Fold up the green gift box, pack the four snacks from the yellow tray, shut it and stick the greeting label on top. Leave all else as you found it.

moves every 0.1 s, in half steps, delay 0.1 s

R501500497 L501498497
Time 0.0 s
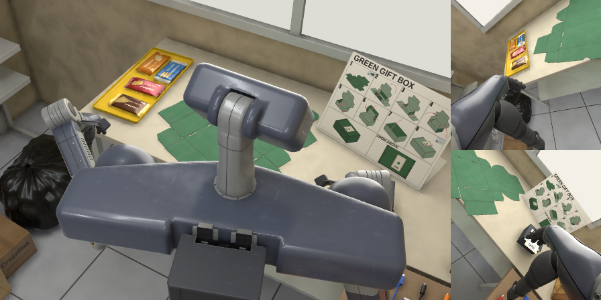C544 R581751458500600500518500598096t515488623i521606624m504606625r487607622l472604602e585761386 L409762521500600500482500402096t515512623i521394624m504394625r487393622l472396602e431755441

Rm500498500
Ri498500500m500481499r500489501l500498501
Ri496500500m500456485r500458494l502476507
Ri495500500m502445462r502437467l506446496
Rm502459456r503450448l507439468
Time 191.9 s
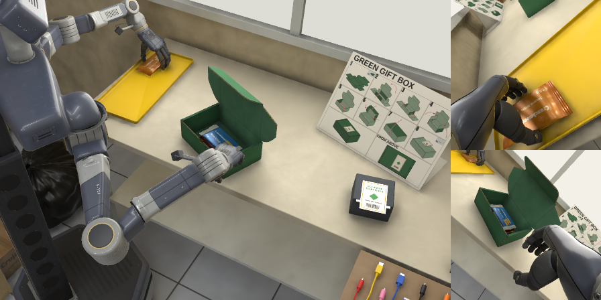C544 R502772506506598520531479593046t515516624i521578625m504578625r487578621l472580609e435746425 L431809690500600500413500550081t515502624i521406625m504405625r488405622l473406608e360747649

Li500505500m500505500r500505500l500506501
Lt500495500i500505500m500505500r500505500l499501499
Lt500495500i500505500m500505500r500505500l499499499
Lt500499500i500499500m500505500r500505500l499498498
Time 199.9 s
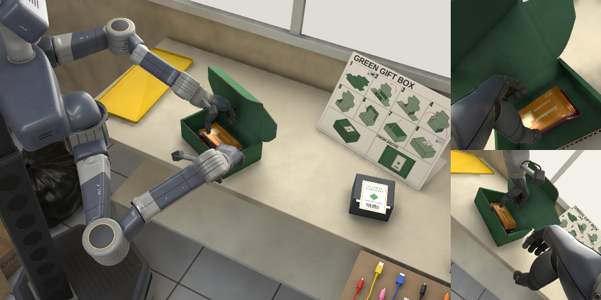C544 R502772506506598520531479593046t515516624i521578625m504578625r487578621l472580609e434745425 L498783570503600502418504443074t515498624i520409625m504409625r488409622l473411609e418723610

L436468529511518480500e458470572
L431476532512520479500
L428480531512520479500
L445484523510516482500
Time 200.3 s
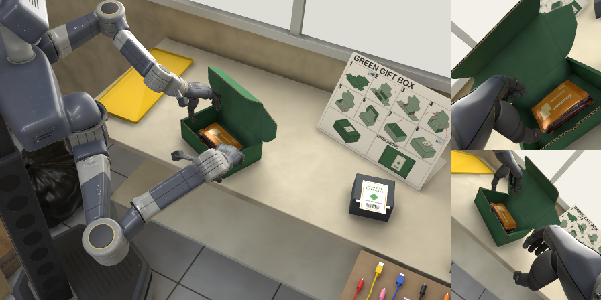C544 R502772506506598520531479593046t515516624i521578625m504578625r487578621l472580609e435746425 L484776577520597510413522457073t515497624i520409625m504409625r488409622l473409609e407718626

L472494511
hold
hold
hold
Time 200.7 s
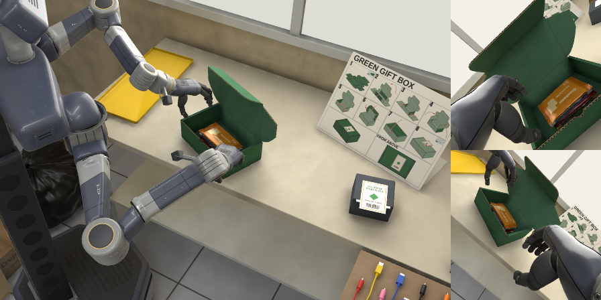C544 R502772506506598520531479593046t515516624i521578625m504578625r487578621l472580609e435746425 L481776578524597511412526460073t515497624i520409625m504409625r488409622l473409609e405717629

hold
hold
B497493500
B493481500
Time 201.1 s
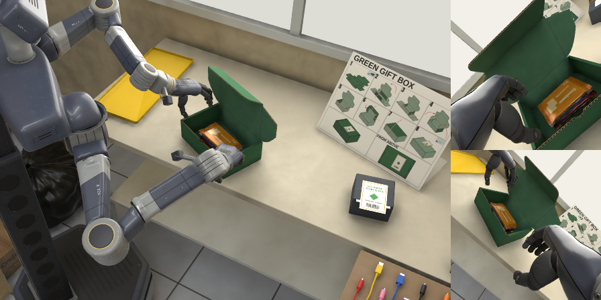C544 R502772506507598519531479593046t515516624i521578625m504578625r487578621l472580609e435746424 L481776578524597510412526460073t515497624i520409625m504409625r488409622l473409609e405717628

B489467501
B485456501
B482449500
L500498496 B481447500
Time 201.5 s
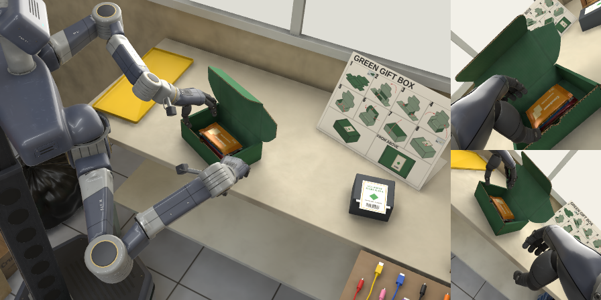C544 R508772487506598520531479593046t515516624i521578625m504578625r487578621l472580609e440746406 L487776560524597511412526460073t515497624i520409625m504409625r488409622l473409609e411717610

B482448500
B483453501
B486461501
B490473500
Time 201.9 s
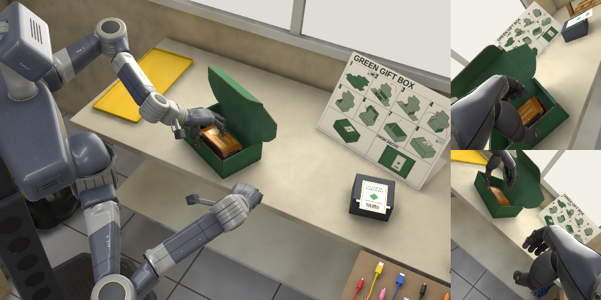C544 R515772466506598520531479593046t515516624i521578625m504578625r487578621l472580609e447746385 L493776538523597511412526460073t515497624i520409625m504409625r488409622l473409609e417717589

B495486500
hold
hold
hold
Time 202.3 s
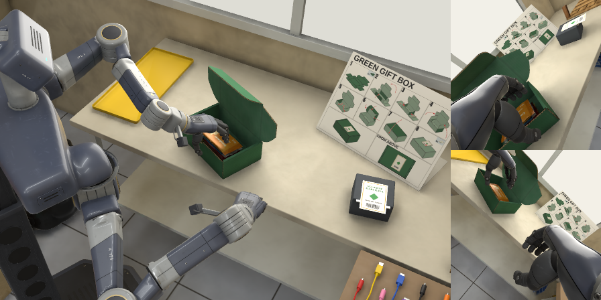C544 R515772464506598520531479593046t515516624i521578625m504578625r487578621l472580609e449746382 L494776536524597511412526459073t515497624i520409625m504409625r488409622l473409609e417717586

hold
hold
hold
hold
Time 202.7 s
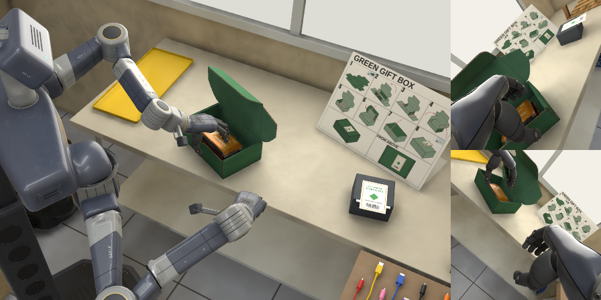C544 R516772463506598520531479593046t515516624i521578625m504578625r487578621l472580609e448746382 L494776535523597511412526460073t515497624i520409625m504409625r488409622l473409609e418717585

hold
R509492538509500496500t500495500i500505500m500505500r500505500l500505500 L487492543502506490500t500498500i501501500r500502500l500501500
R521488574521500493500t500489500i500510500m500510500r500510500l500509500 L475486584504512480500t500491501i500504501m500502500e421492572
R525486592524500491500 L469484605503514479500t500498500i500503500m500503500e396490581
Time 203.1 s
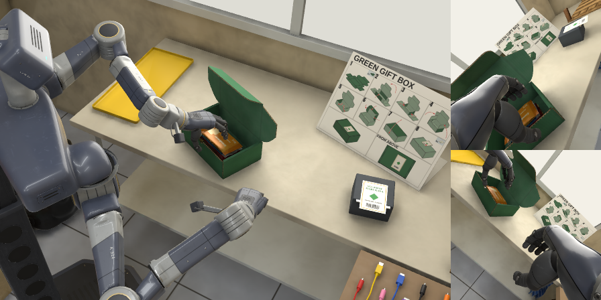C544 R518771471509596527530472591056t515512624i521583625m504583625r487583621l472586609e452749384 L492774544531594511413533464070t515494624i521410625m504409625r488410622l473412610e409717593

R522486591524500491500 L469482605503514479500t500491500i500505500l499497499e389498571
R523486588524500491500r500502500l500501500 L470482602505514478500t500503500i500500499e386506559
R524486586524502491500 L471484599505514478500t500503500i500499500e381514548
R525486588524502491500 L471484599503514479500e378522536
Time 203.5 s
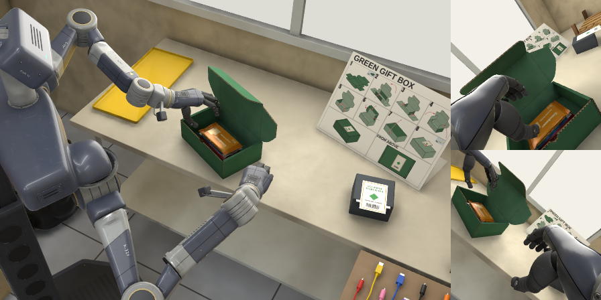C544 R524768492514589544528454584067t515505624i521588625m504588625r487588621l472590609e462756392 L486770566547588511416548475065t515493625i521413625m504412625r488411622l473412609e384717606

R525488588524500489500 L472484601503514479500e379532525
R524486590524500489500e541530551 L472484601503514479500e381542515
R525486588524500491500e537528556 L472484601503514479500e390554504
R525488588524500491500e535532561 L472484601505514478500e400566493
